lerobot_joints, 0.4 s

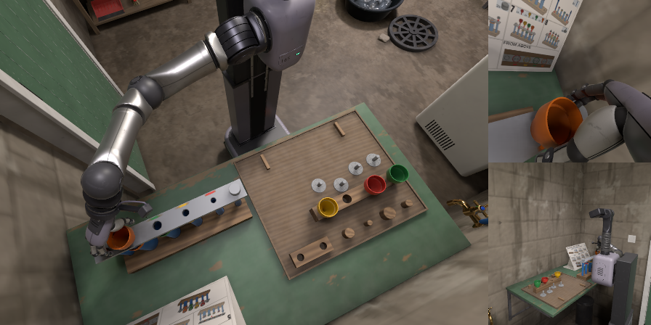R joints 153 100 53 75 -128 -82 36, 369 -658 241, 1 1 -100, 45 -89 -1, 72, tips 12 -3 105, 20 81 105, 5 81 106, -8 34 53. Torso joints 812. Base. Camera 574 -400 869, -33 15 -93, 49 87 -3
{"j1.pos": 153.0, "j2.pos": 99.5, "j3.pos": 53.0, "j4.pos": 75.1, "j5.pos": -127.6, "j6.pos": -82.2, "j7.pos": 36.1, "grip.pos": 89, "thumb_x.pos": 12.0, "thumb_y.pos": -2.9, "thumb_z.pos": 104.5, "index_x.pos": 19.8, "index_y.pos": 81.4, "index_z.pos": 105.4, "middle_x.pos": 5.2, "middle_y.pos": 81.5, "middle_z.pos": 105.7, "ring_x.pos": -8.1, "ring_y.pos": 34.4, "ring_z.pos": 52.7, "t1.pos": 812.4, "forward.pos": 0.0, "left.pos": 0.0, "turn_left.pos": 0.0}

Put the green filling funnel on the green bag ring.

{"j1.pos": 153.3, "j2.pos": 98.9, "j3.pos": 53.5, "j4.pos": 74.8, "j5.pos": -127.5, "j6.pos": -83.0, "j7.pos": 35.7, "grip.pos": 89, "thumb_x.pos": 12.1, "thumb_y.pos": -2.9, "thumb_z.pos": 104.5, "index_x.pos": 19.6, "index_y.pos": 81.4, "index_z.pos": 105.4, "middle_x.pos": 5.2, "middle_y.pos": 81.7, "middle_z.pos": 105.7, "ring_x.pos": -8.2, "ring_y.pos": 33.7, "ring_z.pos": 55.6, "t1.pos": 812.4, "forward.pos": 0.1, "left.pos": -0.1, "turn_left.pos": 0.0}
